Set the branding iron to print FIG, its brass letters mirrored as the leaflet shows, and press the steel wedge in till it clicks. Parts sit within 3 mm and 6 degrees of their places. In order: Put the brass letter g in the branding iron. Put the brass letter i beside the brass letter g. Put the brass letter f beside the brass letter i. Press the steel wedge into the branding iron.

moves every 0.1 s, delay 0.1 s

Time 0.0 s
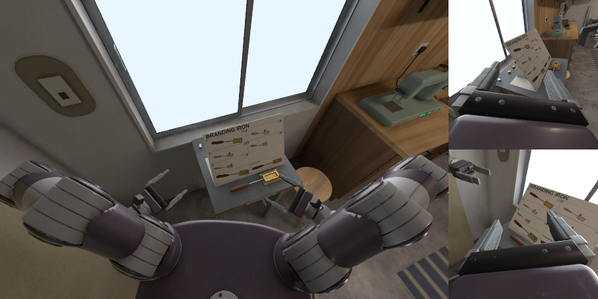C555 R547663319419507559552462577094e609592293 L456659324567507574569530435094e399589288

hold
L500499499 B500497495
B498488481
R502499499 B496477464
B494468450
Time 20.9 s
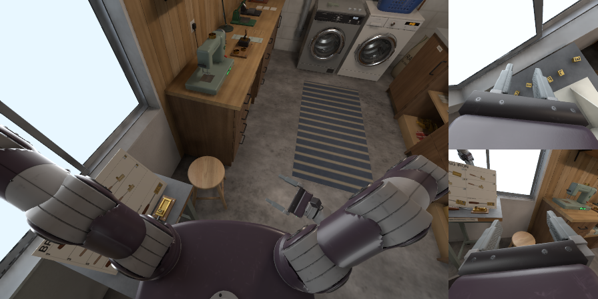C555 R547663319419507559552462577094e609592293 L337667325448581528578531554043e402563290

L503561481493496480500
L507560482497496482500
L509553486502496485500
L509544489505496489500
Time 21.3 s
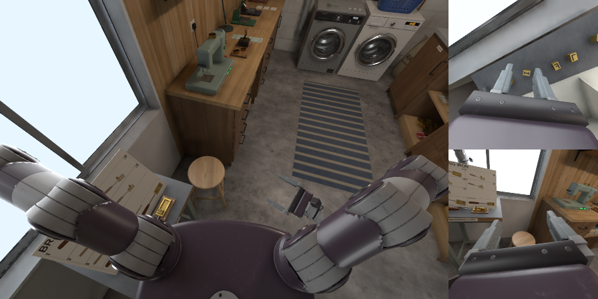C555 R547663319419507559552462577094e609592292 L337694318474595516581513557043e389582292

L506531493505497494500
L504519496503499497500
L502509498
hold
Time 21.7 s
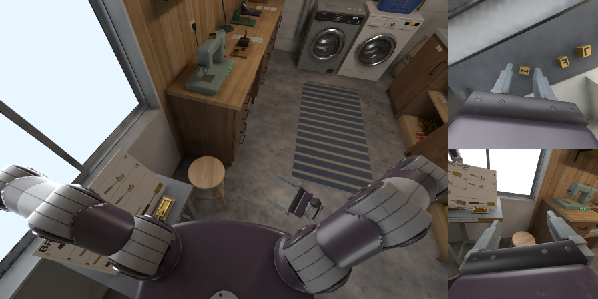C555 R547663319419507559552462577094e609592293 L340709315485597520579500561043e385595289

hold
hold
L501502502
L501507504
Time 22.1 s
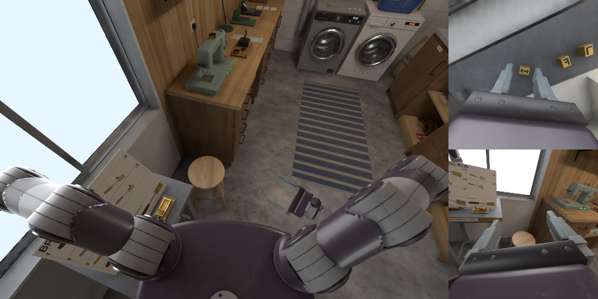C555 R547663319419507559552462577094e609592293 L340710315485597521579500561043e385596289

L501512503500500501500
L500515502
L500513501
L500508500
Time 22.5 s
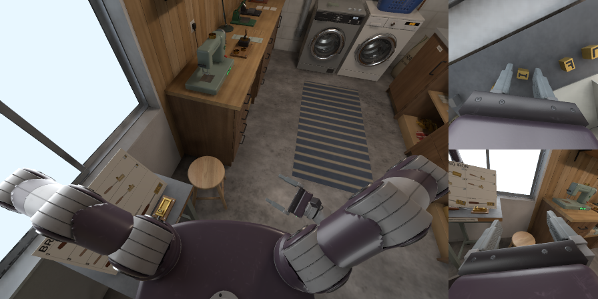C555 R547663319419507559552462577094e609592293 L340716316484597520579500561043e384601290

hold
hold
hold
L501499500500500500460
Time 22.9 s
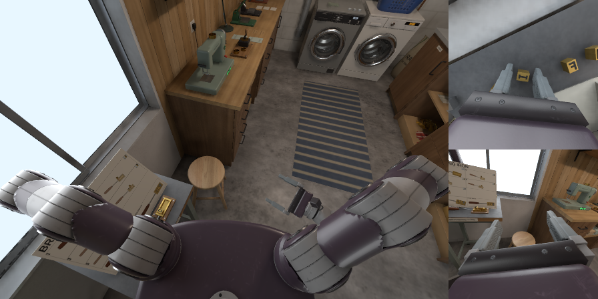C555 R547663319419507559552462577094e609592293 L340717316484597520579500561043e384603291

L501499500500500500460
L501499499500500500460
L500499499500500500490
L500499499500500500490
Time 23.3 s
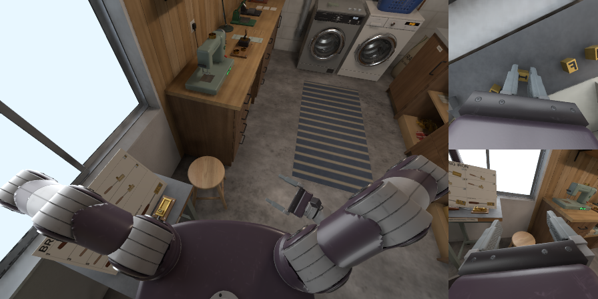C555 R547663319419507559552462577094e609592293 L340717316484597520579500561023e384603291

L501499499500500500490
L501499500
hold
hold
hold
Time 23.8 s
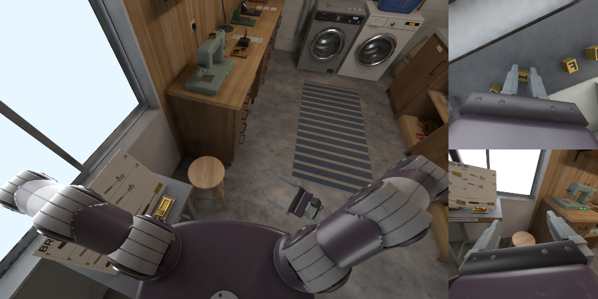C555 R547663319419507559552462577094e609592293 L340717316484597520579500561023e384603291

hold
L501490499
L501478499
L501462500500501501500
L501448502500502501500
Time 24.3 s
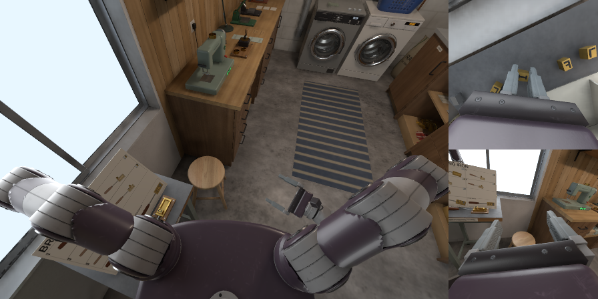C555 R547663319419507559552462577094e609592293 L340711316484597520579501561023e385599290

L503439504499504502500
L505437506499506503500
L507438509498510505500
L510439510497512507500
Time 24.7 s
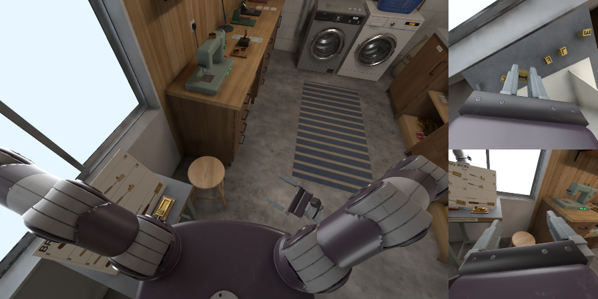C555 R547663319419507559552462577094e609592293 L341685319480596521584505555023e391578290

L518441511496514508500
L525444510496516509500
L532448510497517511500
L539453511498516512500
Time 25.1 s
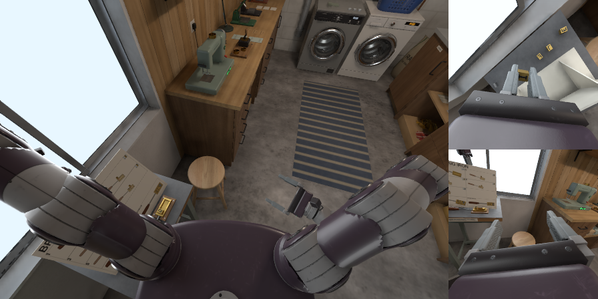C555 R547663319419507559552462577094e609592293 L350660323471593522592520534023e406558289

L545460513501514513500
L549467514504514513500
L554478515506514512500
L558491515507514509500
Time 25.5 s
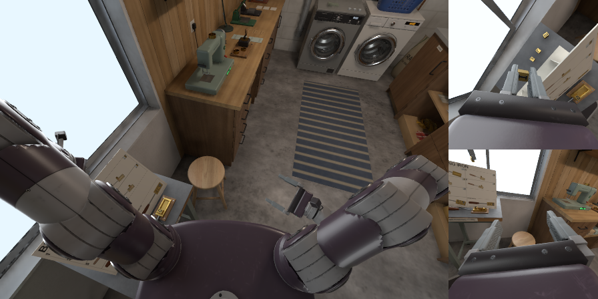C555 R547663319419507559552462577094e608592293 L369644329458585532591539515023e426543284

L558509511504514505500e524498498
L557526505501514501500e510503508
L551539498497514499500e497510518
L545546494493515498500
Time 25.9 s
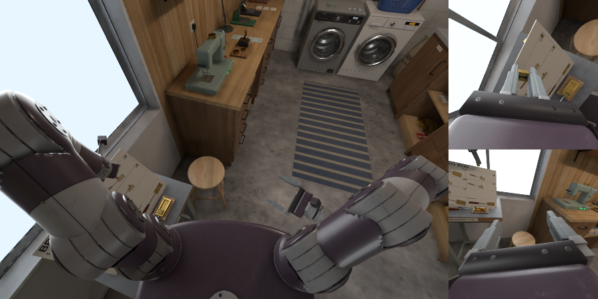C555 R547664319419507559552462577094e608592293 L394651332460580544589546498023e437542282

L540550490491514496500
L537552487490512495500
L535554486490511494500
L533555486491509491500
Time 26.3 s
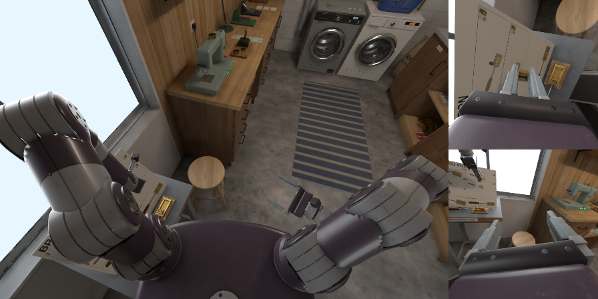C555 R547664319419507559552462577094e609592293 L411673327472588538589539475023e432552295

L531556486493505485500
L528554486495500480500
L523547487496498481500
L518539489496499484500
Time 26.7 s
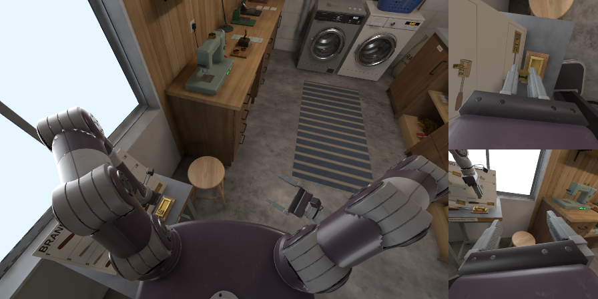C555 R547664319419507559552462577094e608592292 L423697321495595530594515468023e423571309

L512527492496500489500
L507516495496500495500
L503507497498500498500
hold
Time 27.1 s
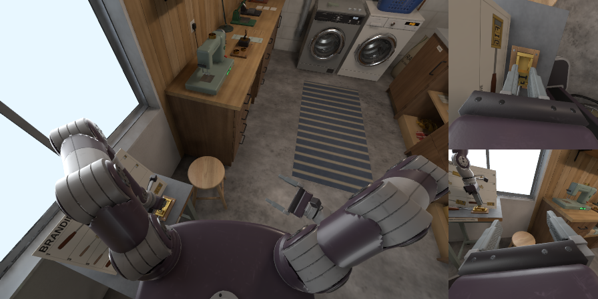C555 R547664319419507559552462577094e609592292 L428708319507597524595501468023e416583314

hold
hold
hold
L500500499
L500502499
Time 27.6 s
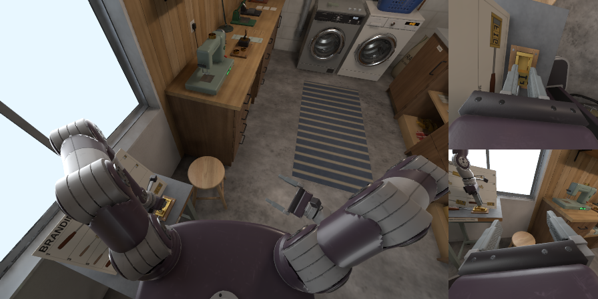C555 R547664319419507559552462577094e609592293 L428708319508597524595500468023e416584314

L499503498
L499504498
L500505499
L500505499
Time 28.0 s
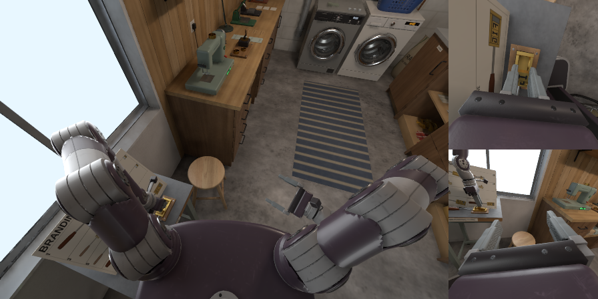C555 R547664319419507559552462577094e609592293 L428710318508597524595500468023e415586314

L500504499
L500504499
L500505499
L499505498
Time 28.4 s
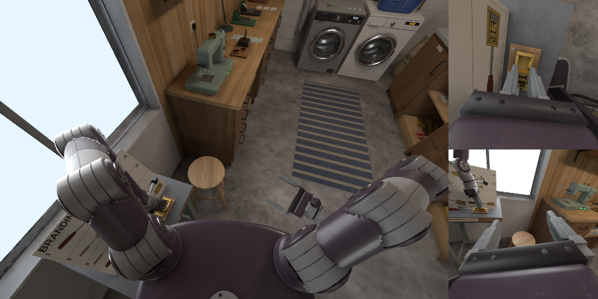C555 R547664319419507559552462577094e609592293 L428712318508597524595500468023e414588315

L499504497
L499504497
L499503498
L500503498
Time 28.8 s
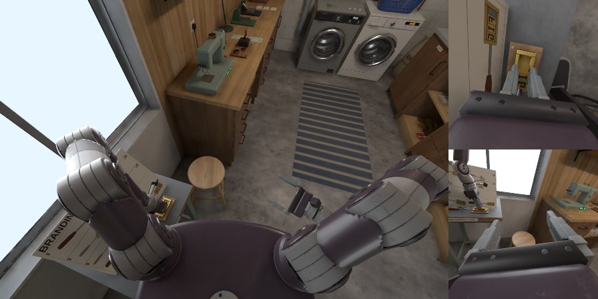C555 R547664319419507559552462577094e609592293 L428715318508597525595500468023e413591315

L500502498
hold
hold
L500500499500501500511
L500498500
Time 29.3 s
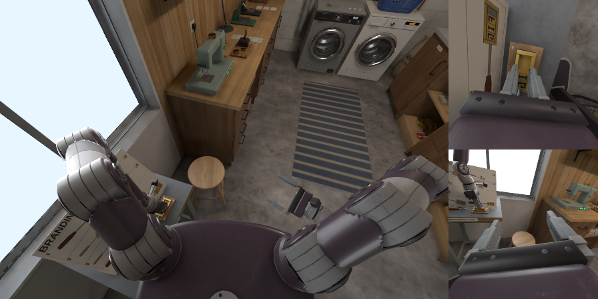C555 R547664319419507559552462577094e608592293 L427715318508597525595500468023e413592314

L500490500
L499479501502499502500
L493463506509498507500
L487450512515498512509
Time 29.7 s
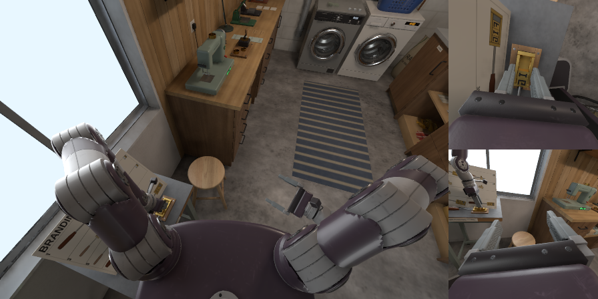C555 R547664319419507559552462577094e609592292 L427708318505596528595504468034e414587313

L479444517516501515500
L473443521513503518500
L469444523509503518500
L466445525506504518500
